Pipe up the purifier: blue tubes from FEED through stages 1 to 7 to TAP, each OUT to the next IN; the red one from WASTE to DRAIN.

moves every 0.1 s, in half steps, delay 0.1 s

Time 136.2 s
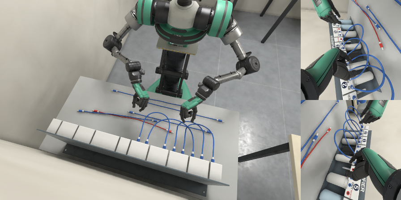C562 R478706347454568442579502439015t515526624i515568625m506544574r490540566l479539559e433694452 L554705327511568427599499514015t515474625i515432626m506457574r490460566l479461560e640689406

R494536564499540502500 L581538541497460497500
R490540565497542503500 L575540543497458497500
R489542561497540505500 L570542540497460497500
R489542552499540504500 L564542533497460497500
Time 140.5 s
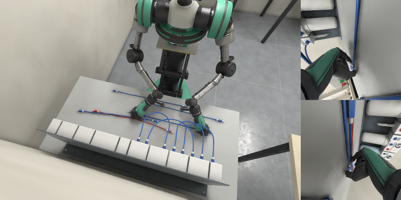C562 R464755357421559519478503402013t515528623i515568625m506544573r490540565l479539558e468714445 L586754325578559478529497596014t515474625i515433625m506457574r490460566l479461560e617713416

Rm500500497r500500497l501501497
R500506502502500500500t500502500i501494499m500500497r500500497l501501498
Rt500498501i501497500m500500497l501501498 Li501499500
Rt500492502i500503501m500500497r500501497l500500498
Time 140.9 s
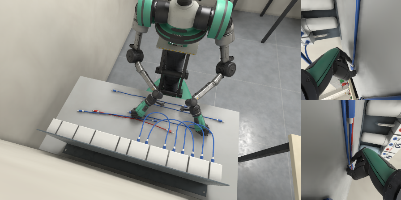C562 R464755357421558519479502402005t515534622i515565624m506544569r490540561l479540555e468714445 L586754325578559478529497596014t515474625i515433625m506457574r490460566l479461560e617713416

Rt500496501i500500501m500500499r500501499l500500499 Lt500497500i500503500
Rt501503499i501495499m500500501r500501501l500500501 Lt500494500i500504500
Rt501511497i502489497m500500499r500501500l501500500 Li501505500
Rt501512497i502487497m500501498r500501498l500501498 Lt500495500i501506500
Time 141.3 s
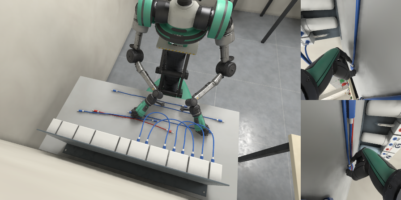C562 R465755357421558519479503402007t515532623i515565625m506544568r490541560l479540555e468714445 L586754325578559478529497596010t515470625i515433626m506457574r490460566l479461560e617713416

Rm500500497 Lt500495500i501506500
Rm500500497r500501497 Lt500495500i501507500
Ri502488497m500501498l500500498 Lt500495500i501509499
Rt501507498m500501498 Lt500495500i501510499
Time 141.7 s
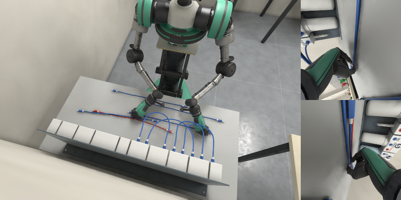C562 R465755357421558519479502402002t515536622i515563625m507544564r490542557l478541552e468714445 L586754325578559478530497596004t515465625i515435627m506457574r490460566l479461560e617713416

Rr500501499 Lt500498499i501508498
Rt501508498i502487496 Lt501492497i502513496m500499498r500500499l500500499
Lt501487495i503518494m500500497r500500497l501500497
Rl500501500 L503508503t501485494i503519493m500500497
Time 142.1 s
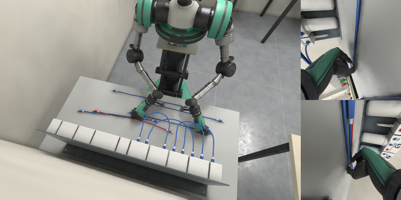C562 R465755357421558519479502402002t515536622i515563625m507545563r490543556l478541551e468714445 L586754325578559478530497596002t515464624i515437627m506456573r490460565l479461559e617713416

Rt501508498 Lm500500497r500500497l501499497
Lt502486495i503519494m500500497r500500497l501500497
Lm500500497
Lm500500497r500500497l500500498
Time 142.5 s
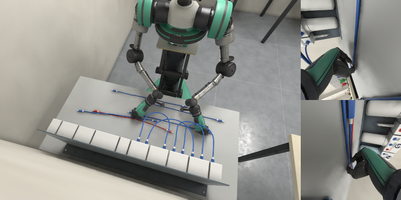C562 R465755357421558519479502402002t515537623i515563625m507545563r490543556l478542551e468714445 L586754325578559478529497596001t515463624i515438627m506456569r490460561l480461555e617713416

hold
R500500498500500500500 Lm500500497r500499497l500500498
hold
Lm500500497l500499498
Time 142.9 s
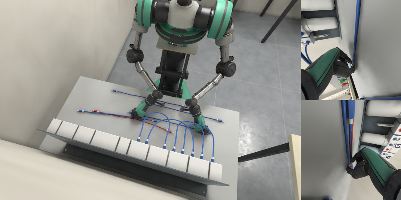C562 R465755357421558519479502402002t515536623i515562625m507545563r490543556l478542551e468714445 L586754325578558478529497596001t515463624i515438627m506456567r491460558l479461553e617713416

Rt501510497i502487496
Lm500499497r499499499
hold
Lr499499499l500499499
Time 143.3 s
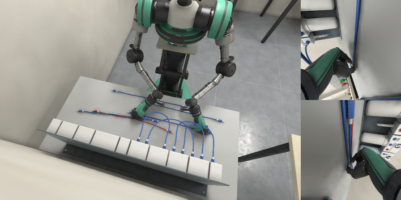C562 R465755357421558519479502402002t515536623i515561625m507545563r490543556l478542551e468714445 L586754325578558478529497596002t515463624i515438627m506455563r490459556l479459551e617713416

hold
Ri502489497
R500504500t501505499i501494499 Lr500498500
R499508502502500500500t500499500i500500499
R497510505i500501500
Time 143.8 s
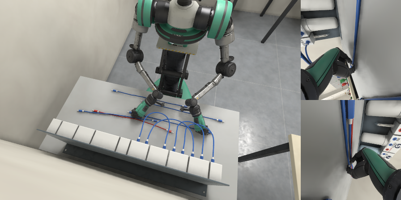C562 R465755357421558519479502402003t515535624i515562625m507545563r490543556l478542551e468714445 L586754325578559478529497596002t515463624i515438627m506455563r490457556l478459551e617713416

Rt500498500i500502500
Rt500498500i500502500
Rt500497500i500503500
Rt500497500i500504500
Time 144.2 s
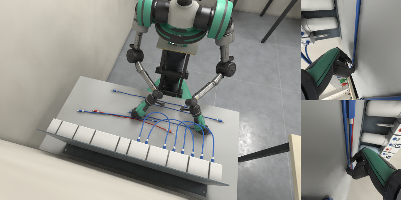C562 R465755357421558519479502402006t515533623i515563624m507545563r490543556l478542551e468714446 L586754325578559478530497596002t515463624i515438627m506455563r490457556l478459551e617713416

hold
R498508500i500504501
Rt500497501i500506502m500499503r500499502l500499502
Rt500497501i500503502m500499508r500498507l501497506
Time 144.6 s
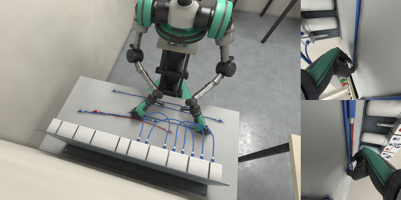C562 R465755358421558519479502402009t515530623i515564624m507545563r490543556l478542551e468714446 L586754325578559478530497596002t515463624i515438627m506455563r490457556l478459551e617713416

Rm500499508
Ri500504501
Rr500500502l500500502
Ri500505501m500500502r500500502l500500502
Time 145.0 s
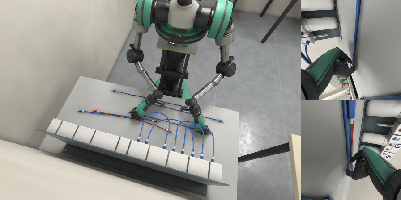C562 R465755358421558519479502402011t515528624i515564625m507543571r490541564l478539558e468714446 L586754325578559478529497596002t515463624i515438627m506455563r490457556l478459551e617713416

hold
Rt501501500m499500503r500499502l501500502
Rt500505500i500498501
hold
Rt500505500i500497501
Rt501505500i501495500
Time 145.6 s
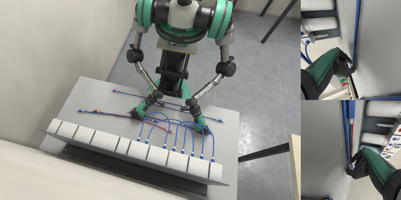C562 R465755357421558518479502402005t515532624i515563626m506543574r490540566l479539560e468714445 L586754325578559478529497596002t515463624i515438627m506455563r490457556l478459551e617713416

Rt500505500i501494500
Rt501503499i501495499
Rt501508497i502490497m500500498r500500498l500500498
Rt502513495i503485494m501500497r500500497
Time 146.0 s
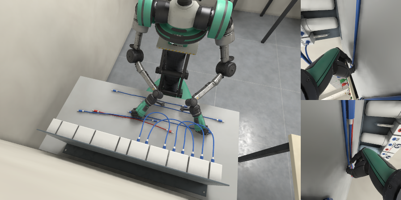C562 R465755357421558518479502402003t515534624i515561626m506543574r490540565l479539559e468714445 L586754325578559478529497596002t515463624i515438627m506455563r490457556l478459551e617713416

Rt501513495i503484494l501500497
Rt501513496i503483494m500500497r500500497
Rm500500497r500500497l501500497
Rm500500497r500500497
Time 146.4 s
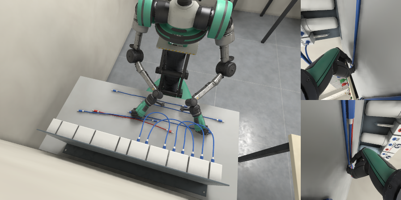C562 R465755357421558518479502402002t515535624i515561626m506544570r491540562l479539556e468714445 L586754325578559478529497596002t515463624i515438627m506455563r490457556l478459551e617713416

Rm500500497r500500497l500500498
R497504505t502521492i504476490m500500497r500501497l500500498 L502502501t503478492i505526489m500500501l500500501
R497494505t503525489i506471487m500500497 L502494501t504474489i506531486
R502486510t503526489m500500497l500501498 L504480507t503473488
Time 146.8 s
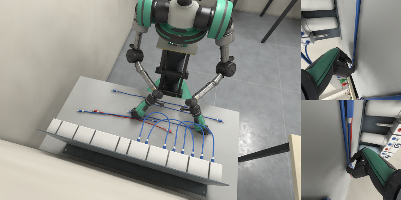C562 R464753357421558518479502402000t513537623i522560626m507544566r491540558l479539553e467714446 L586754325578559478529497596001t517463624i515440626m506455563r490457556l478459551e617713416

R505476517503498497500m500500497r499501498 L504466514500502500500t501476490i505526489m500500499l500499500
R506452523501494498500t510521492i503476489m500501498 L505454526500506500500t498484494i503517494r500500499l500499499
R509444535500490500500t510519493i504478491m500501498r499501499l500501499 L505448536500508500500t499481493i504520492
R512442540500486500500t510516495i504481493r500501499 L502442541500514502500t499478491i504523491
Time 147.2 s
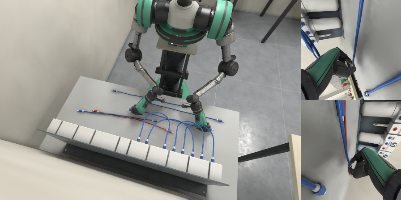C562 R466746362421559516483503402000t510537623i516559625m507545563r490541557l479541552e463715450 L587745330577559475533497594001t518464624i516440626m506455562r490457556l478458551e622712419

R514440538500480498500t509519493i504478491r500502499l500501499 L499442544500518502500t500475490i504526489
R513442534500474498500t508522491i503475489 L492444541500524502500t501473488i504529487
R512446530500470498500t507524490i500474488 L487448538503530503500t501472487i505530486
R510450522501466496500t508525489i499474487 L479452530503534503500
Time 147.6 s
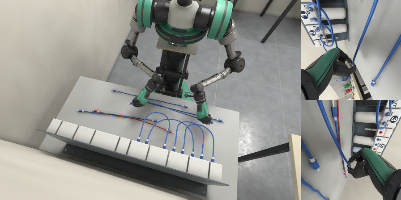C562 R469733369420561499503503400000t509538623i519559626m507545563r490543556l478542551e455714457 L585733338569561461551497586001t517463624i516440626m506455562r490457556l478458550e633708423

R507452513501464496500e447478526 L474454521503538503500
R503454503501462496500t511525490i503473487 L472454511501540504500t501475489i504527488
R501454498501460496500t512522491i503475488 L469454508501540504500t500477491i503525490
R502454493499460496500t512520492i503478490 L466454503503540503500t501475489i504527488
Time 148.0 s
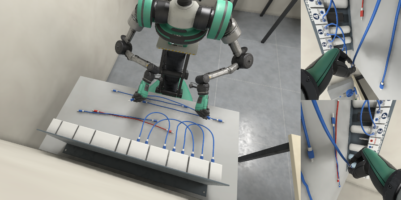C562 R470725369425563481527503404000t508537623i516559625m507545562r490543556l478542551e445709462 L579725340557562446570497571001t517463624i517440626m506455562r490457556l478458550e642701424

R501454487499460496500t510512497i502486495 L458454498503540503500t501472487i504530485e526462481
R499454480501460496500t510516495i503484494 L450454490503540505500
R496454470501460496500t507520493i503481492 L440456484503540505500t502472487
R496458460501460496500t505524491i504478491 L430456477503540503500i505529486
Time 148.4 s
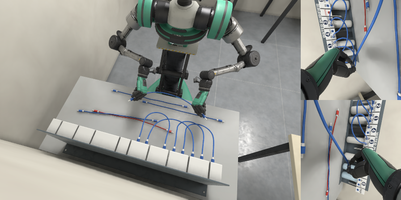C562 R470716364435565461553502415002t514535624i516559625m507545562r490543556l478542551e435702465 L568716338538565434587498548001t517464624i516441626m506455562r490457556l478458550e645695419

R493460450501460496500t503526489i505476489 L420458471503540503500
R494458444503460495500t503528487i505473487 L413458467505542503500
R492458438503460495500 L408460462505542503500
R490464437503460497500 L405462459503540503500
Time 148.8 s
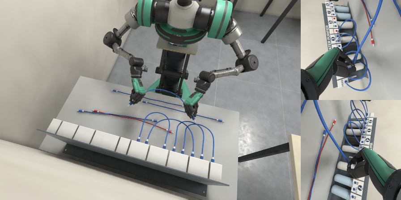C562 R470707353450567446575502433001t511536623i517559626m507545562r490543556l478542551e430694460 L550707332518567428598498522001t518464624i516441626m506455562r490457556l478458550e637694408

R485470434501462498500t506526489 L404468457503538503500
R483478432501464496500 L406476454505536503500
R478486431503466495500 L405484450505536503500
R474496430503468497500t512523491 L407496445502532501500
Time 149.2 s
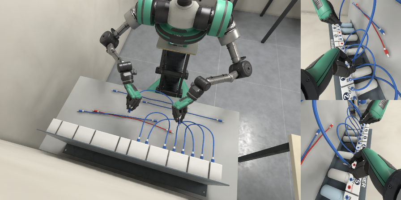C562 R467703339466569436589501454000t506539622i518558625m507545562r490543556l478542551e429687452 L530702322498569428600499496001t518464624i516441626m506455562r490457556l478458550e622692396

R471504427501472498500 L412504440502528501500
R471512427500476498500 L422512438502524501500
R472514431500482500500t513523491 L433514439502520501500t500472487
R474514441500486500500 L449516445500514502500
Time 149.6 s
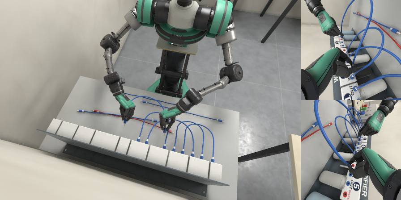C562 R461704324478570432595500470000t506539622i518558625m507545562r490543556l478542551e434685441 L513704310485571431598500479001t518464624i516441626m506455562r490457556l478458550e606688387

R481512449500490500500t514523490 L461512452500510500500
R486510460500494500500t514520493i503477490 L475512461
R493506471t513512497i501485494 L484508471500502500500
R496504483t512509498i501488495 L494506483
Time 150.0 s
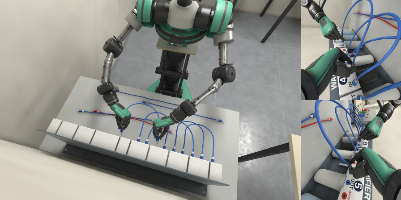C562 R458707315482571432597500475000t509536623i516559625m507545562r490543556l478542551e439684433 L507706301482571432597500474001t518464624i516441626m506455562r490457556l478458550e595684384

Rt509511497 L499500494t498480492i504521491
Rt505513496i502487496 Lt497487495i503514495
Rt502514496 Lt497486495
Li501514495
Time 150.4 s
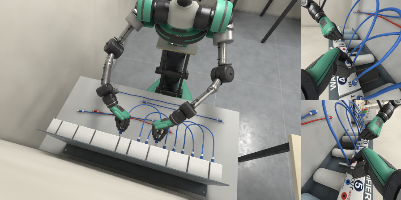C562 R458707314482571431597500475003t515534624i516559626m507545562r490543556l478542551e440683432 L507706300482571432597500474002t516465624i517441626m506455562r490457556l478458550e595684384

Rt500514495 Lt500485495
L500500500
hold
hold
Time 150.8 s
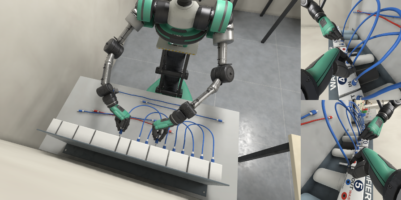C562 R458707314482571431597500475002t512536624i516560626m507545562r490543556l478542551e440683432 L507706300482571432597500475002t515465624i516441626m506455562r490457556l478458550e595684384

R500498500494498501500t502512496i502486494 L500498498496500501500
R498500499488498503500t502510497i502487495 L499500496494500501500t501486496i502513496
R497500497483498504500t502509498i502488496 L499500494492500502500t501487496i502512496
R497500495481498505500t502509498i502490497 L497500495490500502500t501488496i501511496
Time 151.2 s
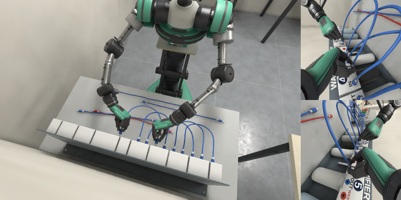C562 R458707313482565427597500476002t511535624i516559625m507545562r490543556l478542551e439685434 L507706299481568429597500474002t516465625i516440626m506455562r490457556l478458550e595685385

R499500494483498504500i502491497 L497498495490500502500
R498500492488498503500t502509497 L498500492494500501500t501489497i502511497
R498500490494498501500i501492497 L498500490i502510497
R497500488 L497500488t501490497
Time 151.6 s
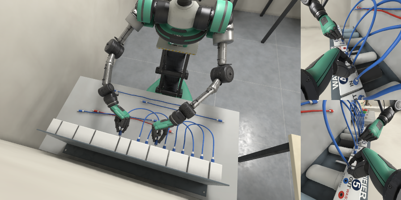C562 R457707311481558421597500477002t510535624i517558625m507545562r490543556l478542551e440687435 L506706297481565426597500474002t516465625i516440626m506455562r490457556l478458550e594685385

R497498486 L497500488m500500501l501501501
R497498486t503511497i501490497 L497498488
R496500486t503513496i501490497 L497500490r500500501
R497500490t502515495i501488496 Lt499489497
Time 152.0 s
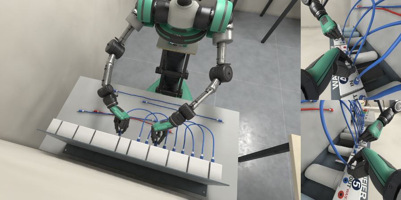C562 R457707310482558421597500478002t511534624i517557625m507545562r490543556l478542551e441687433 L506705296480565426597500474002t518464625i516440626m506455563r490457556l478459551e592684384

Rt502517494i501487495 Lt498488496i501512496
Rt503519494i502485495 Lt499486495i502514495r500500499
Rt503518494 Lt498484495i502516495
Rt503517495 Lt499483494i503517494
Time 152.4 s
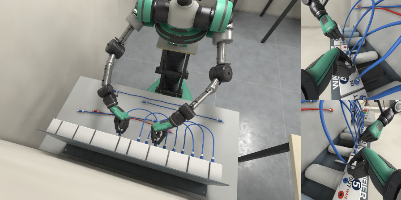C562 R457707311482558421597500478001t511535623i517557625m507545562r490543556l478542551e441687433 L506705296480565426597500474001t518464625i516440626m506455563r490457556l478459551e592684384

Lt499482493i503519493
hold
hold
R500500494
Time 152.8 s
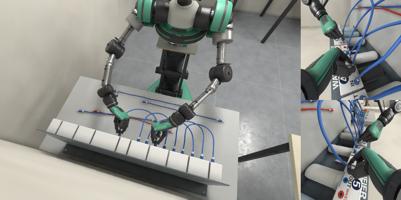C562 R457707311482558421597500478001t510534624i517556625m507545562r490543556l478542551e441687433 L505705296480565426597500474001t518463624i515440626m506455563r490457556l478459551e592684384

R502500500i501487495
R502500508
R503502514t504518494
R504500515t504515495i502488495
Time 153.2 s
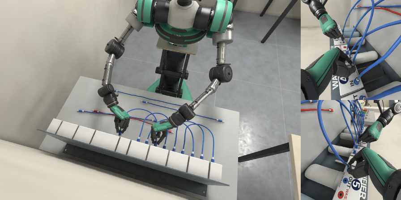C562 R458707312481558421597500477001t509535623i517557625m507545562r490543556l478542551e439687435 L505706296480565426597500474001t518463624i515440626m506455563r490457556l478459551e592684384

R503500514t504509497i501492497 Lt497483494
Rt504507499i500494498
Rm500500501
Rr500500501l500500501
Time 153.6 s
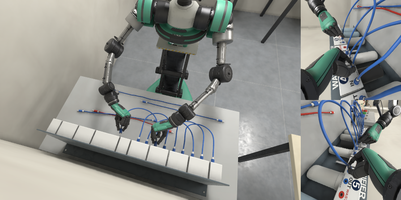C562 R458707314481558421597500477002t510535624i516559626m507545563r490543556l478542551e438688437 L505706296480565426597500474001t518463624i515440626m506455563r490457556l478459551e592684384

Rt503508498
hold
hold
R501498498504504499500
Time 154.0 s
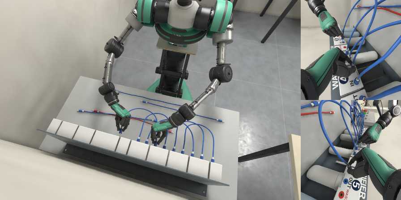C562 R458707314481558421597500477002t510535624i516559626m507545563r490543557l478542552e438688437 L505706296480565426597500474001t518463624i515440626m506455563r490457556l478459551e592684384

R501498496508508498500
R502498493512514497500
R504500493515516496500
R504500493515516496500
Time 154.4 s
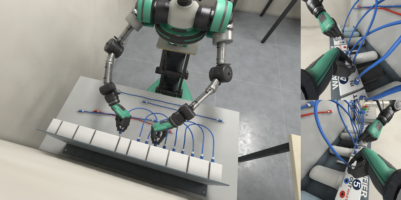C562 R458707313476564427595500469002t510535624i516559626m507545563r490543557l478542552e439686435 L505706296480565426597500474001t518463624i515440626m506455563r490457556l478459551e592684384

R500500494512512497500
hold
hold
hold
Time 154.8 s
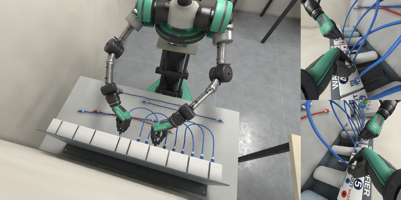C562 R458707313473568432593501464002t510535624i516559626m507545563r490543557l478542552e440685433 L505706296480565426597500474001t518463624i515440626m506455563r490457556l478459551e592684384

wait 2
R501500496502506500500
R499500494504510499500 Lt496483493i504520492
R500498492504512499500
R498500490504508499500
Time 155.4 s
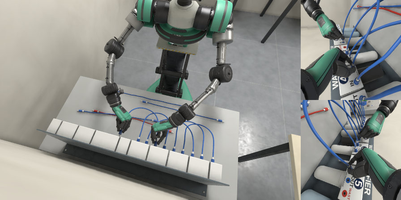C562 R458707312470569435591501459002t510535624i516559626m507545563r490543557l478542552e440684432 L506706296481565426597500474001t518464624i517441626m506455563r490457556l478459551e592684384

R497500488502504500500
R497500486 Li501518493m500500499
R497500486
R497500488
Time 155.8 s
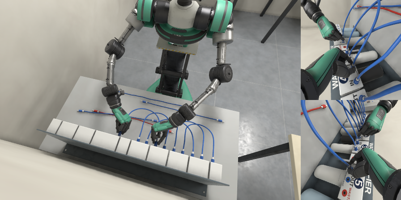C562 R457707310469570436591501458002t511535624i516559626m507545563r490543557l478542552e442684430 L506706296481565426597500474001t517464624i517441626m506455562r490457556l478459551e592684384

Rt502509497i501492497
Rt502511496i502490496
Rt502513496i502489496r500500499l501500499 Lt499482494
Rt502515495i502488496
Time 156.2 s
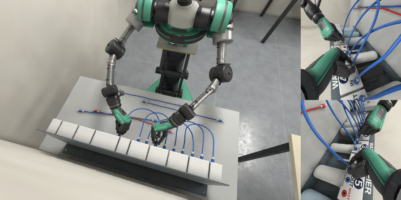C562 R457707309469570436591501458001t511535624i517558625m507545563r490543556l478542551e442683430 L506706296481565426597500474001t516464624i516441626m506455562r490457556l478459551e592684384

Rt502516494i502486495m500500499
Rt502518494i502485495
Ri502484494
hold
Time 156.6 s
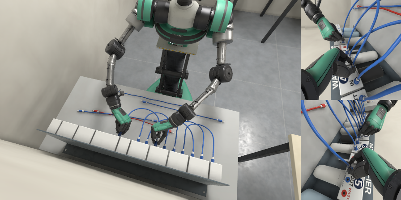C562 R457707309469570436591501458001t511536623i517558625m507545562r490543556l479542551e442683430 L506706296481565426597500474001t516464624i516441626m506455562r490457556l478459551e592684384

R497502495t503520493i502481492 Lt500478491i503522491m500500501
R493502489500496500500t505530486i504471485m500500501 L499502490500504500500t501468485i505531485
R489502482500490500500t505532485i505470484 L499504482500510500500t502466483i507533483
R485502475500484502500t506532485i506469484 L499504473498516500500
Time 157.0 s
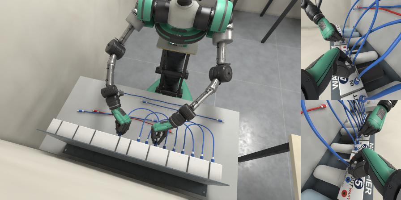C562 R456707309471570435592501460000t509537623i517557625m507545563r490543556l479542551e443683429 L506706296478565427596500471000t518463624i516441626m506455563r490457556l478459551e591683384

R484506471500480502500i504470484 L499506465498518500500t501467484
R481506468498478501500t510530486i504470484m500500499 L499508463500520500500
R478508462498480501500 L500508461500518500500
R478508462500484500500 L500510461500514500500
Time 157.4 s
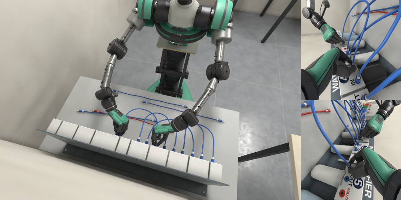C562 R455706308481570432597501474000t512538623i518559625m507545563r490543556l479542551e447679424 L505705293468565431591500458000t522461624i516440626m506455563r490457556l478459551e584678383

R480510462500488500500 L500512461500510500500t497469485
R483510473500492500500 L500512467500506500500
R485510481498496500500 L498510478500504500500
L498510478
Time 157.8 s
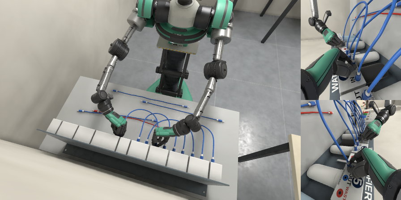C562 R454706305486570430598501481000t515540622i517561626m507545562r490543556l479542551e450676420 L506705291463565433588500452000t526458623i515439626m506455563r490457556l478459551e580673381

hold
R486510479500500502500
hold
hold
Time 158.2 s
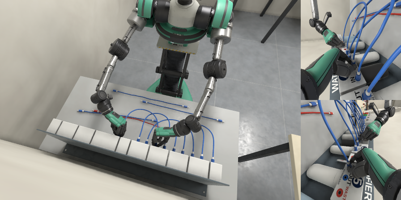C562 R454706305487570430598501482000t515540622i517561626m507545562r490543556l479542551e450675419 L506705291463565433588500452000t526458623i515439626m506455563r490457556l478459551e580673381

R490510486t503521491i503473488 L497510482t496480491i505528488
R494508491t501507497i501490497 L497508488t498493497i502510497
R497508495t500499500i500501500 L496508493t500501500i500499500
R500506500i500501500 L496508499t499501500i499499500
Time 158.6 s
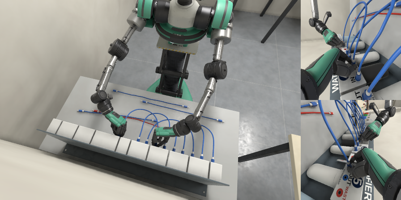C562 R454706305486570430598502482000t515539622i517563626m507545562r490543556l479542551e448677421 L506705291464565433588500452000t527459622i516437626m506455563r490457556l478459551e582675382

R503506503t501498500i500501500 L494506501t499502500i499499500
R505504505t501498500i500501500 L495504505t499501500i500498500
Rt501494500i500505499m500500502r500499501l500499501 L497500505t498506500i500495499m500500502r500501501l500501501
Rt501488501i499507499m500499506r500497503l501497503 L499498504t493514501i500492499m500499504r500500503l500501504
